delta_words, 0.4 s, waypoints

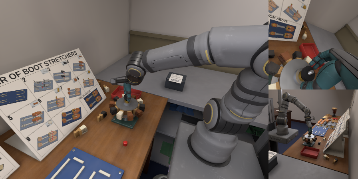R -8 352 514, 0 100 0, -17 0 99, 42, tips 13 12 104, 20 67 106, 5 67 105. Base. Camera 486, 3 53 85, 100 -6 0

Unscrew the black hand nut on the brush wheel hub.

R down 2 cw 56 open 1t500500500i500500500m500499500 B500500500
